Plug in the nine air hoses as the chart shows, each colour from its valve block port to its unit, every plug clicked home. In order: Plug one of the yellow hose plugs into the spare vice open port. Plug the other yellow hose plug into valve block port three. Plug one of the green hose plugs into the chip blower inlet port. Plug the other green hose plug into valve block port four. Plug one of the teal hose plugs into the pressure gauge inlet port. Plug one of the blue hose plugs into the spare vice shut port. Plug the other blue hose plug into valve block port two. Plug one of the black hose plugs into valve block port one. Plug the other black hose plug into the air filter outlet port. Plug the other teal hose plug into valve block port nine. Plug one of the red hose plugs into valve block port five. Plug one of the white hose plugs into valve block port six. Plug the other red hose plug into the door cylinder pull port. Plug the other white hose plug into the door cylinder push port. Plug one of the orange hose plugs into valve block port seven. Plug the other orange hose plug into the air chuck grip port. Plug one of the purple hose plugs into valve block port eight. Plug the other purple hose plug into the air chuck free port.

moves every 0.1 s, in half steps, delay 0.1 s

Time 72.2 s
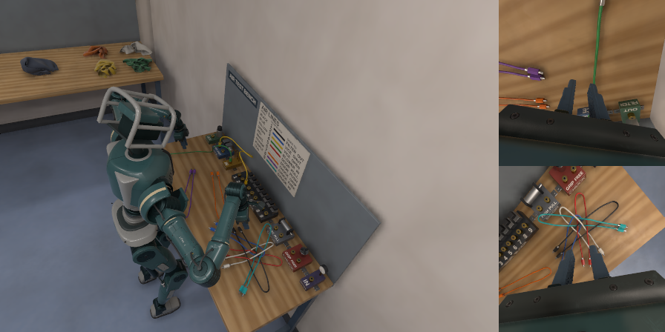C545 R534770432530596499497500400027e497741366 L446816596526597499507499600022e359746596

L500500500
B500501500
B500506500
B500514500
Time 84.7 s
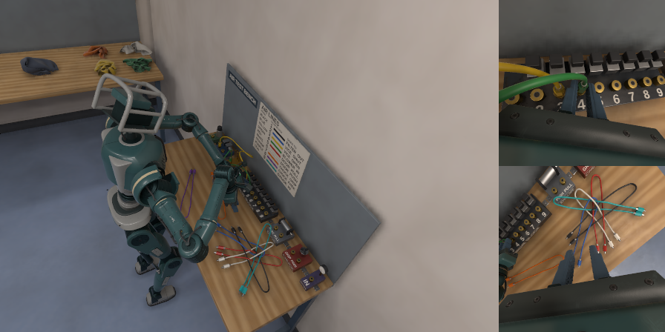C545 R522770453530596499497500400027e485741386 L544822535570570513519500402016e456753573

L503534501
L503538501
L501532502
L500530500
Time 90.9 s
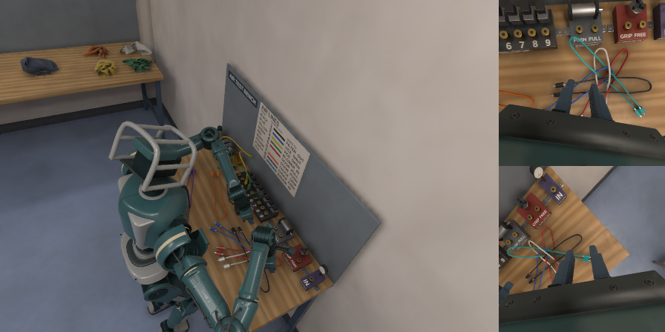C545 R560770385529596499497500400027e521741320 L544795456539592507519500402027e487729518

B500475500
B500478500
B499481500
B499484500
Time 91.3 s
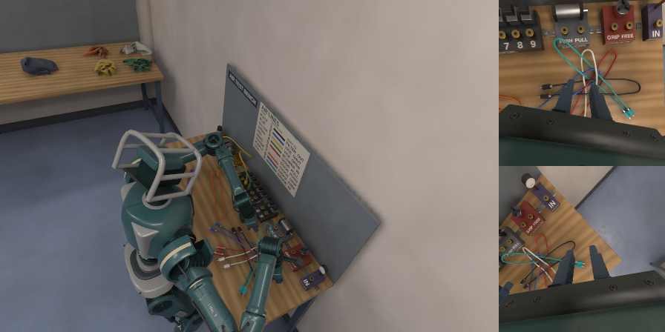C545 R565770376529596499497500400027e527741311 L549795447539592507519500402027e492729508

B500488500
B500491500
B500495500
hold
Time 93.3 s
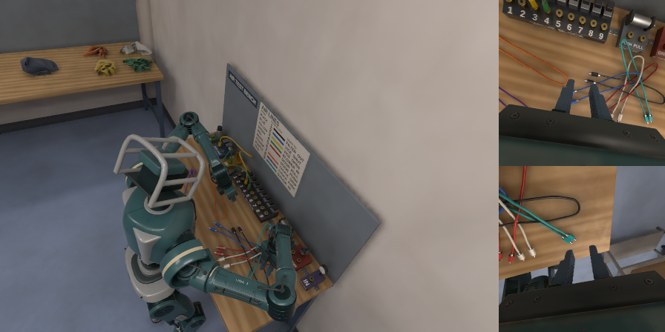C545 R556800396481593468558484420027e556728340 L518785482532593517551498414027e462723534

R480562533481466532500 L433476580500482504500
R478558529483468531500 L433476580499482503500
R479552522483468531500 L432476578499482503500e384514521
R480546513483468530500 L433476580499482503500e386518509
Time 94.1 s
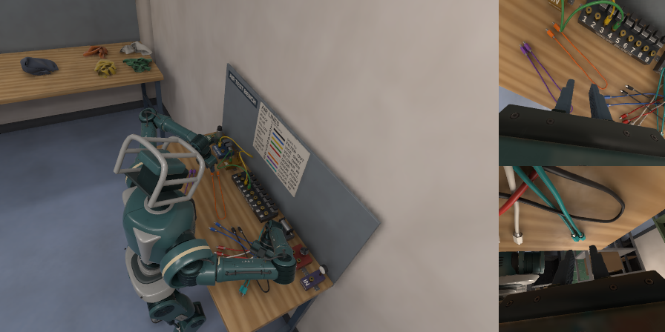C545 R548821404467571437588500453027e563744374 L488775516523595523573499431027e414731543

R500500500500500500500 L432480583499478503500
L434482578500478504500
L447488563500482504500
L463494545499486503500
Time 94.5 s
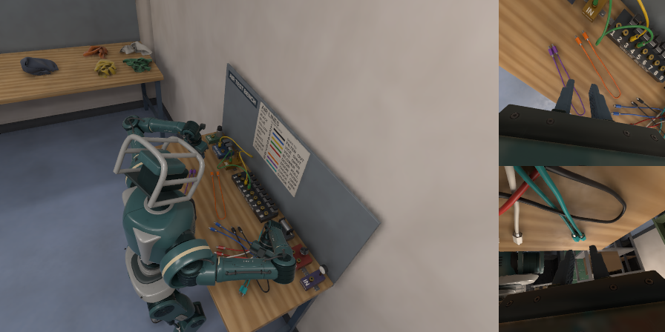C545 R548821404467571437588500453027e563745374 L474771533517595524583499444027e396740539

L479496527
hold
hold
hold
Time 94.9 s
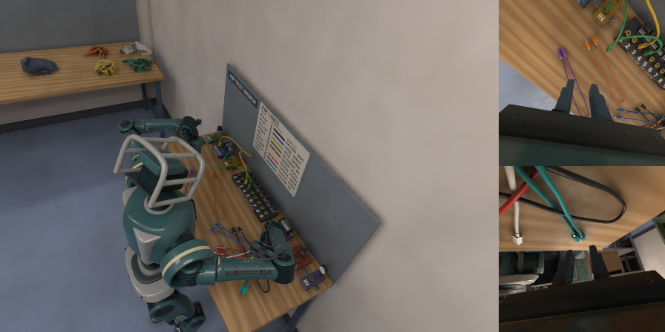C545 R548821404467571437588500453027e563745374 L470770538516596525585500447027e392743537

hold
R493518479500496500500
R488538459500492500500
R489552455500490500500
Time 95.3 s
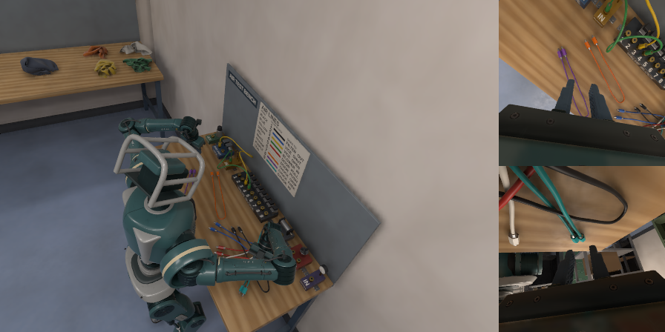C545 R547824401468571437589500455027e563745373 L470770538516596525585500447027e392743537

R492554466500492500500e499520494
R495544483
R498530496
R500518500
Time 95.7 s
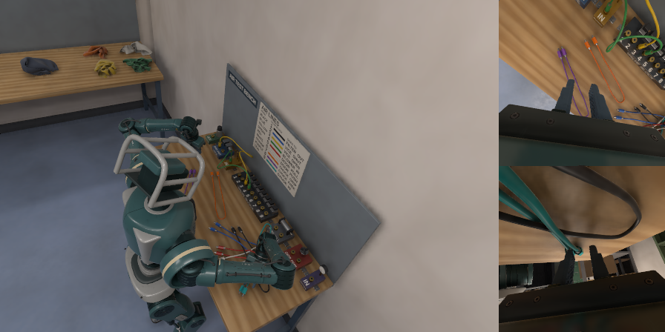C545 R546834395471570435591500459027e563750371 L470770538515596525585500447027e392743537

R504512498
R515506494
R522504490
R529504487
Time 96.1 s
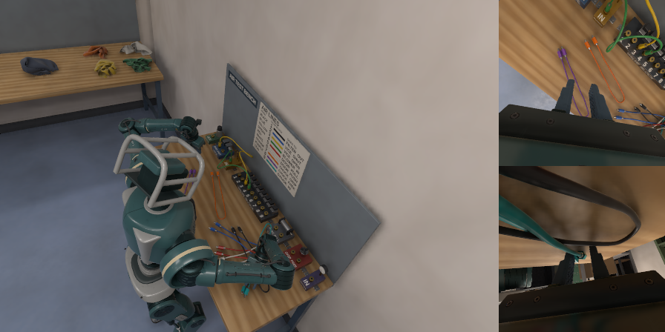C545 R547835395471570435591500459027e563751372 L470770538516596525585500447027e392743537

R527502488
R512498492
R496494500
hold
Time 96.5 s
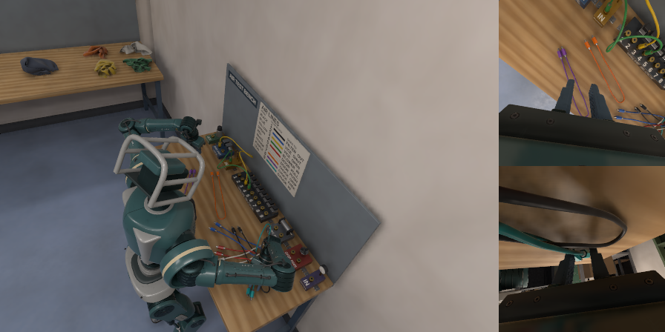C545 R551835393471570435591500459027e563751370 L470770538515596525585500447027e392743537

R496498502
hold
hold
hold
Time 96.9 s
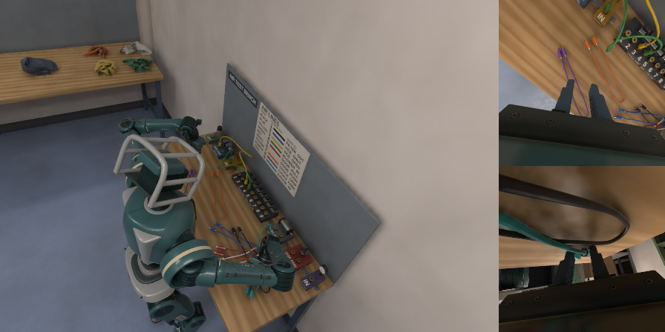C545 R550835393471570435591500459027e563751370 L470770538515596525585500447027e392743537

hold
R498494486496492502497
R498488470491486504500
R499486463488482503500
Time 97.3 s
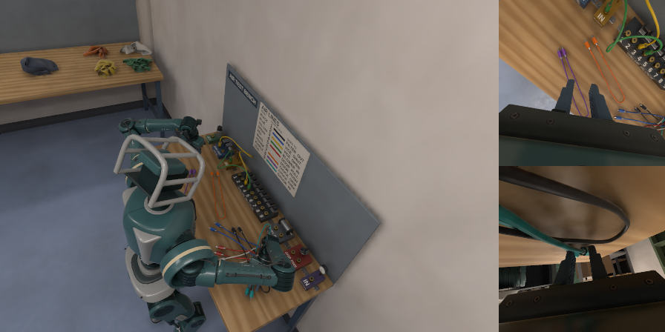C545 R550834391473569433593500463024e563750370 L470770538515596525585500447027e392743537

R499486468486482504500
R498492475486484504500
R499500483491488504500
R500510491495492502500
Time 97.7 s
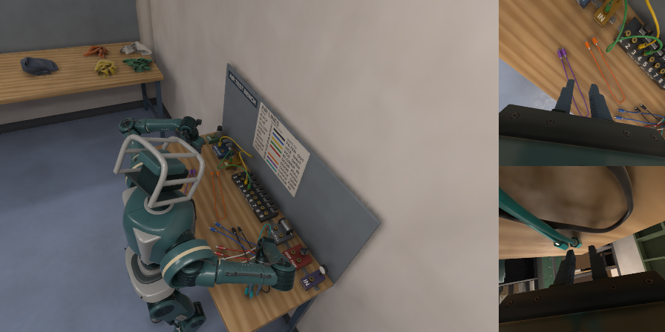C545 R549831385480562424597500474024e563749370 L470770538515596525585500447027e392743537

R499518498
R500518500
R500514500
R492506501
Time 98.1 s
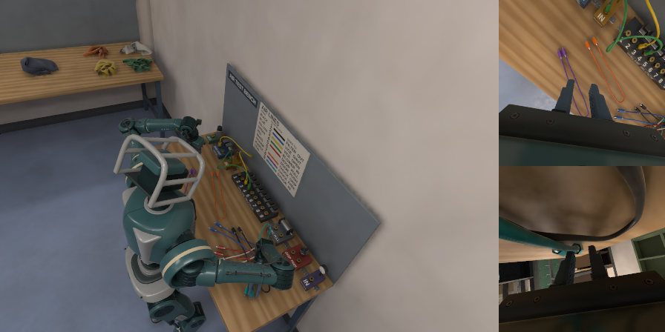C545 R550835384481560422597500476024e563752372 L470770538515596525585500447027e392743537

R486502502
R490504502
R500508500
R504512500
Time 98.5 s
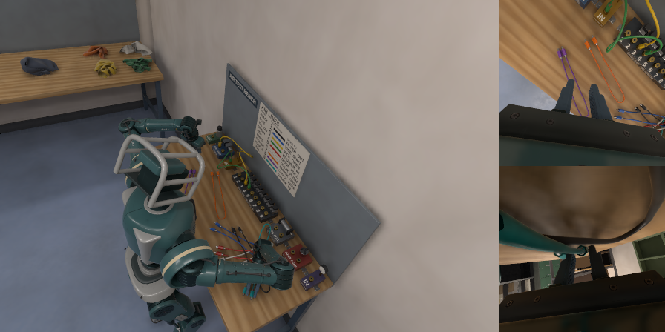C545 R548836385481560422597500476024e563753372 L470770538516596525585500447027e392743537

R503514501
R502512499
R502512499502500499476
hold
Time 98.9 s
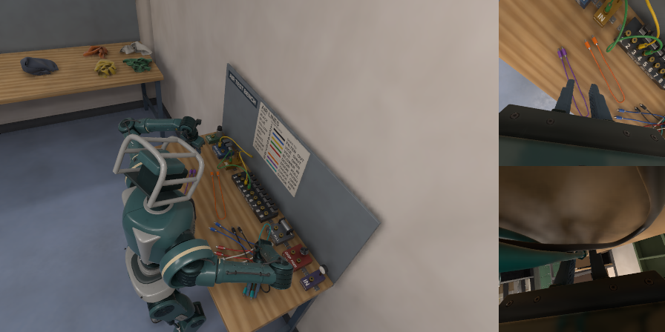C545 R548836384481559422597500476024e562754373 L470770538516596525585500447027e392743537

hold
L502500499
hold
hold
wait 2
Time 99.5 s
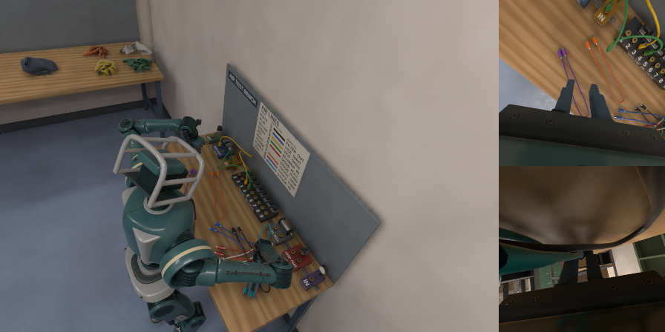C545 R548836385481559422597500476014e562754373 L470770538516596525585500447027e392743537

R502488499e502482495
R502462499505502498500
R503436501513506490500
R505426502521510484500
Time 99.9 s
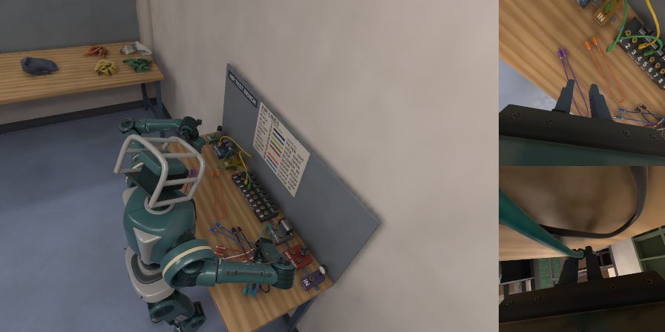C545 R548831385481562424597499475014e563750371 L470770538515596525585500447027e392743537

R512430501528514479500
R517436503533516475500
R519440504533516475500
R524440505534516474500
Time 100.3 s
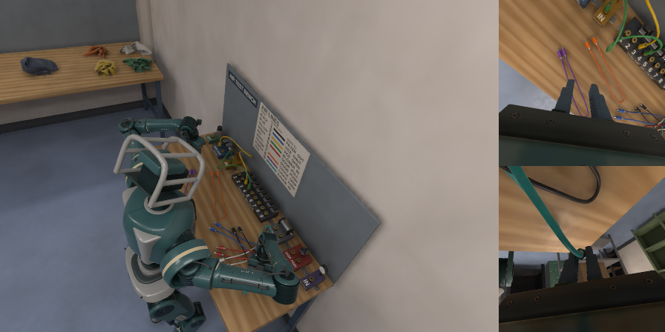C545 R551816385487580442593489464014e561737355 L470770538515596525585500447027e392743537

R532442503534516474500e466466414
R538444503534516474500
R545450504533516475500
R553454505534516474500
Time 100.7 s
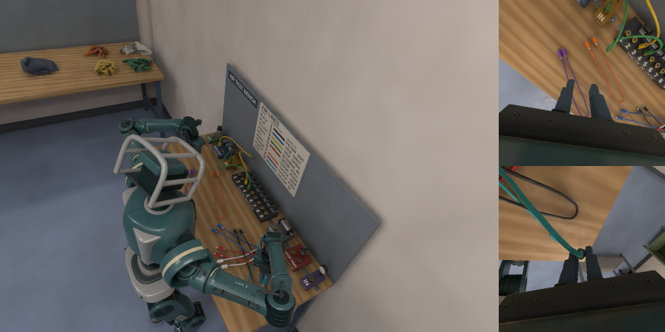C545 R558804386499594465585483450014e555731336 L470770538515596525585500447027e392743537

R561462504534514474500
R567472503534514472500
R572484505534516472500
R574494509534516474500
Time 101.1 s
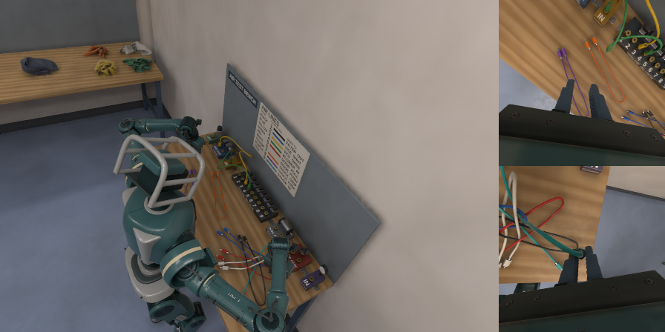C545 R571797387515598489575481436014e546733322 L470770538516596525585500447027e392743537

R575504511536516473500
R572510514536516473500
R570516519536516473500
R568518525536514473500
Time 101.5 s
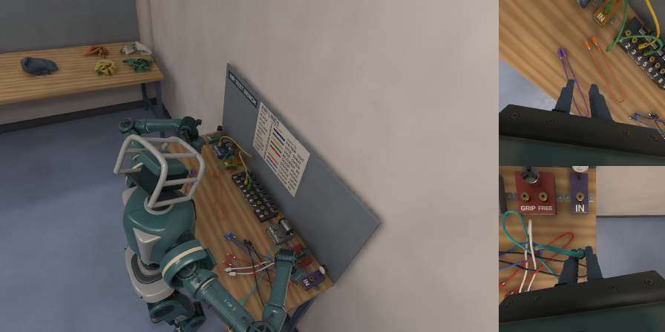C545 R587798390535593511563486423014e541738315 L470770538516596525585500447027e392743537

R565522528534514474500
R566524530534516474500e508508508
R567530534533514476500e516500517
R566532536529510481500e529504531
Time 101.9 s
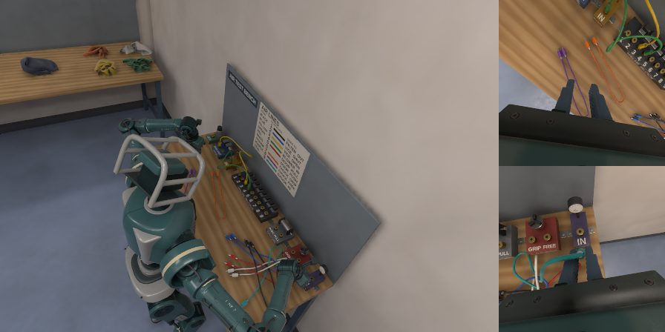C545 R602803396554579528551495414014e541741315 L470770538516596525585500447027e392743537

R557530534517506488500
R543528527
R523518516
R507506506
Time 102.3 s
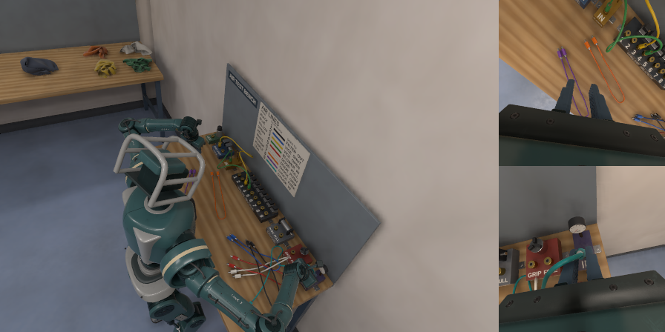C545 R613809401561572533548500412014e547741322 L470770538515596525585500447027e392742537

hold
hold
hold
R507516506
R513532510
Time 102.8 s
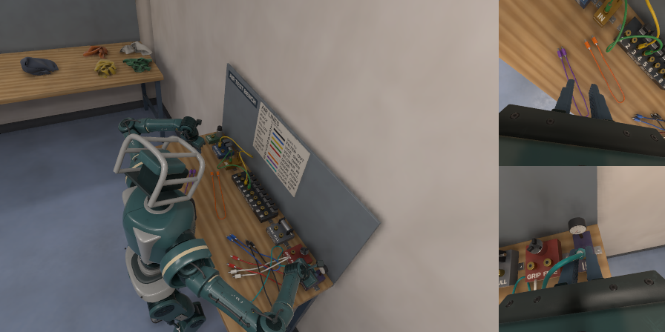C545 R614810402561572533548500412014e548742323 L470770538515596525585500447027e392743537

R513542510
R510542509
R506538504
R503528503
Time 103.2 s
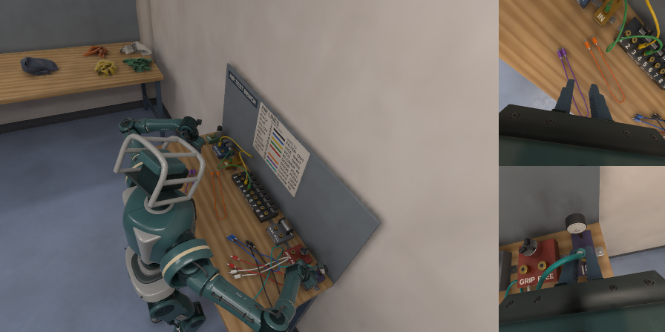C545 R617817404561572533548500412014e551744327 L470770538515596525585500447027e392743537

R500514500
hold
R498500501
hold
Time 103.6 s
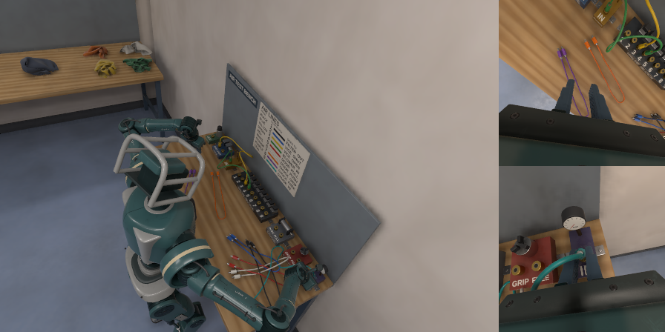C545 R617821404561572533548500412014e552746329 L470770538515596525585500447027e392743537

hold
R497504499
R493508499
R495510498
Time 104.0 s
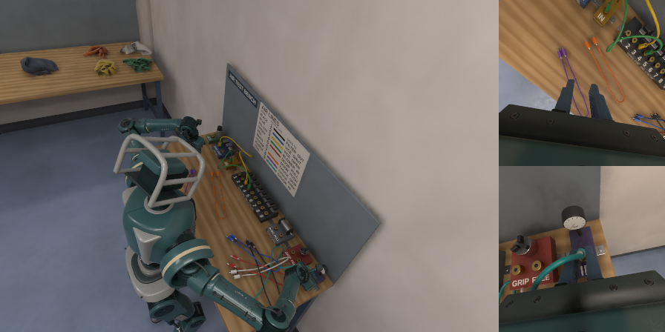C545 R617822404561572533548500412014e552746329 L470770538515596525585500447027e392743537

R497512499
R500514500
R501512502
R500508500
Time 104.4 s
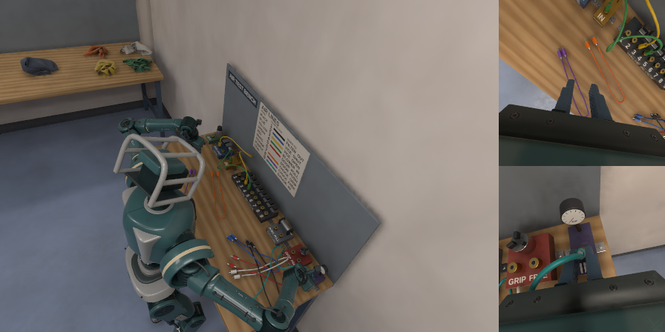C545 R616824404561572533548500412014e552747329 L470770538515596525585500447027e392743537

hold
R497504499501500502500
hold
R498506501
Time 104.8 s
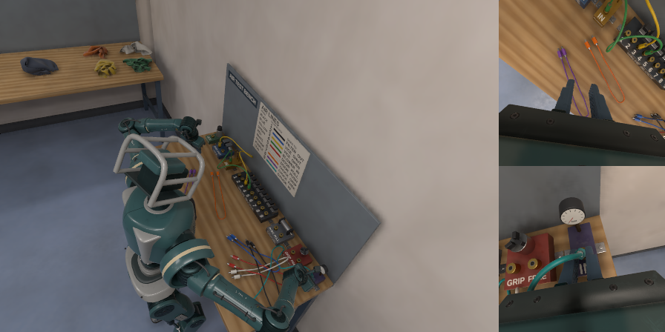C545 R616825404562571533548500412014e552748329 L470770538516596525585500447027e392743537

R498514501
R501522502
R501530502
R500536500e509506516
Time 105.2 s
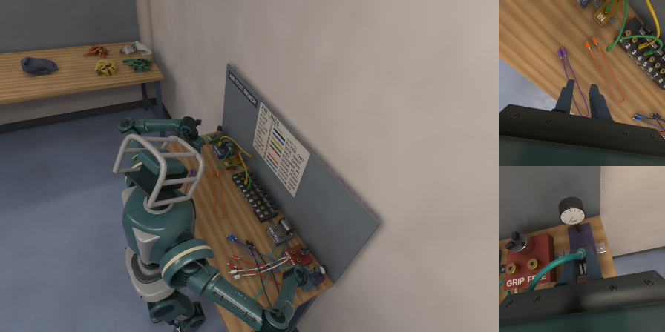C545 R616825404562570534547500412014e552748329 L470770538516596525585500447027e392742537

R500538500
R500534500
R500524500
R500510500e500504500
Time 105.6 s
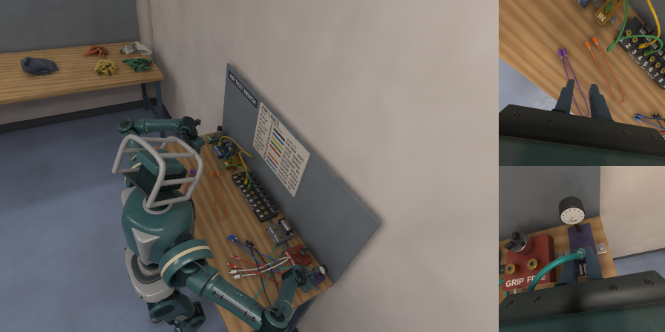C545 R616825404564569534547500412014e552748329 L469770538516596525585500447027e392743537

R498506501e499504498
R498504501e500502500
R498510501e502504504
R498518501
